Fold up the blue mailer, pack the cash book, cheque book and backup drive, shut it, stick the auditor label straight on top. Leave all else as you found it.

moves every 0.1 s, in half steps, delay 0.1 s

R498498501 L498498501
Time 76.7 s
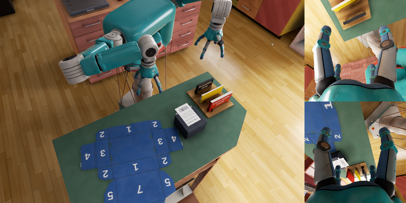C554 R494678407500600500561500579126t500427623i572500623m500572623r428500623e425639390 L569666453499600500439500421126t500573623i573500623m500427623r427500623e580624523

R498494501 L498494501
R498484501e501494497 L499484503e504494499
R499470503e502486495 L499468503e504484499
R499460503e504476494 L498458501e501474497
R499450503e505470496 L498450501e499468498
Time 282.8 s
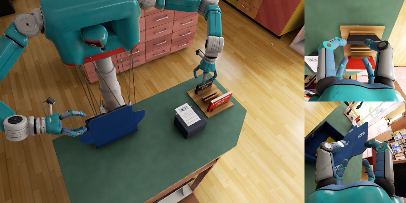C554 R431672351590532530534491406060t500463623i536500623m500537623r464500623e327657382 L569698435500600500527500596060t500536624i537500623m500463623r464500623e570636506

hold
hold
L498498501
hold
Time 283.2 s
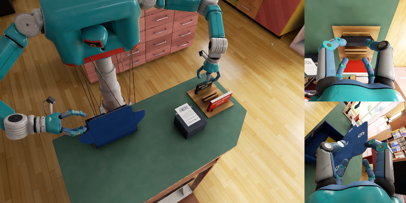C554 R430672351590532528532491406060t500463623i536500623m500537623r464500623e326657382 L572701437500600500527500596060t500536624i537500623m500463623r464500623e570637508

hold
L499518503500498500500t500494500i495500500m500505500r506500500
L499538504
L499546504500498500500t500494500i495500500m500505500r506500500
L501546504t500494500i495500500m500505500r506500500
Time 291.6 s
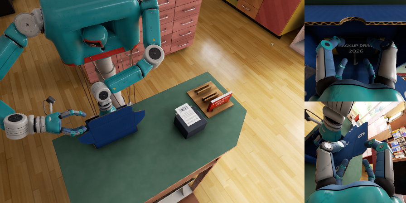C554 R430671351590532528533491406060t500463623i536500623m500537623r464500623e326657382 L450720373512596474533520592075t500545623i540500622m500457623r457500623e499661433

L499512509509500501500t500501500i513500501
L494504508507500502500i506500501
L495498510508500504500i499500500
L495498510506500504500
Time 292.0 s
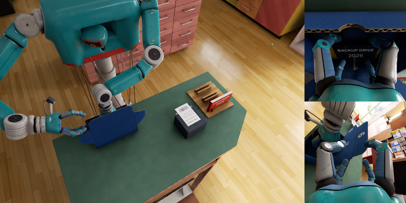C554 R430671351590532528533491406060t500463623i536500623m500537623r464500623e326657382 L450723374510597480533516593082t500548623i550500623m500453623r453500623e498662433

L498498505
hold
hold
hold
L500476500t500492500i492500500m500508500r508500500
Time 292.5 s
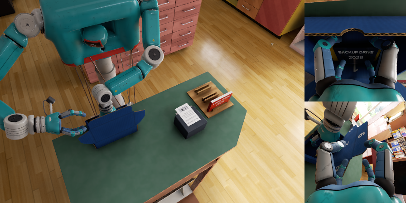C554 R430671351590532528533491406060t500463623i536500623m500537623r464500623e326657382 L449723375508598483532514594082t500548623i548500623m500453623r453500623e498663433

L500454500t500497500i495500500m500505500r505500500e509476489
L501440502t500486498i480500497m500521497r521500497
L501438504t500495500i495500500m500505500r505500500
L506440506t500495500i497500500m500502500r502500500
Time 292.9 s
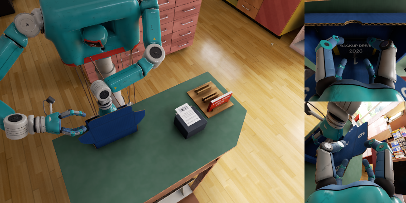C554 R430671351590532528533491406060t500463623i536500623m500537623r464500623e326657382 L449715375508598482533514593067t500541623i540500623m500461623r461500623e500659432

L522446514502500499500m500497501r497500501
L557460531505498502500
L590472547510496505500
L607478558512496504500
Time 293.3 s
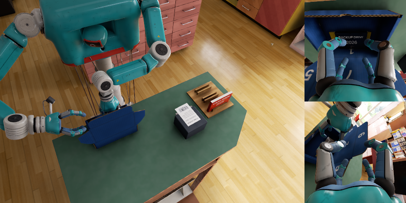C554 R430671351590532528533491406060t500463623i536500623m500537623r464500623e326657382 L455704378507598484532513594060t500537623i536500623m500463623r463500623e508656432

L607478558510498505500
L605478559510498505500e601498552
L607476558512496504500e599478555
L607476558513496506500e597466560
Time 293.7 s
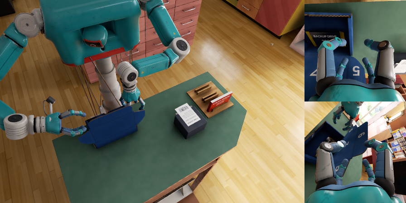C554 R430671351590532528533491406060t500463623i536500623m500537623r464500623e326657382 L479700391504600491530507595060t500537623i536500623m500463623r463500623e531657442

L606478554511498507500e587472567
L610484542508498504500
L616490530
L618496518
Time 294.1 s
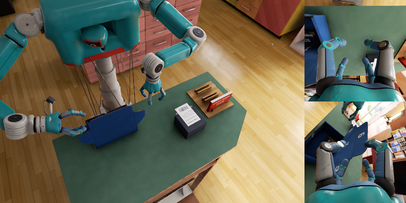C554 R430671351590532528533491406060t500463623i536500623m500537623r464500623e326657382 L502696402500600499527501596060t500537623i536500623m500463623r463500623e550651456

L622496511502500499500
L622496509
L622496511
L622498511
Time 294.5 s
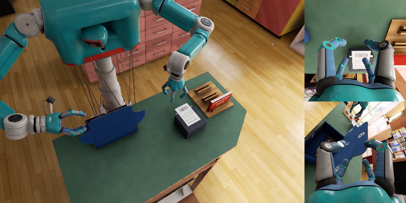C554 R430671351590532528533491406060t500463623i536500623m500537623r464500623e326657382 L528695404500600500527500596060t500537623i536500623m500463623r463500623e560647469

L622498511
L622498511
L622498509
L622496511
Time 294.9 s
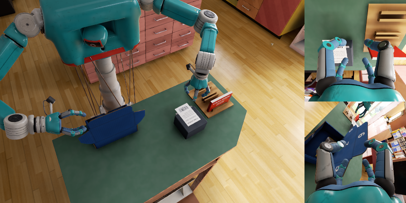C554 R430671351590532528533491406060t500463623i536500623m500537623r464500623e326657382 L555696406500600500527500596060t500537623i536500623m500463623r463500623e564644478

L618498510
R500498500 L613506509
R501498497501500502500 L596514509
R501498497 L557510506
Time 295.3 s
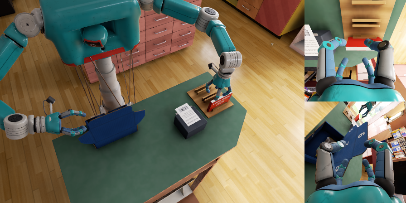C554 R430671351590532528532491406060t500463623i536500623m500537623r464500623e326657382 L581696408499600500527500596060t500537623i536500623m500463623r463500623e565642479

hold
R499498503
hold
hold
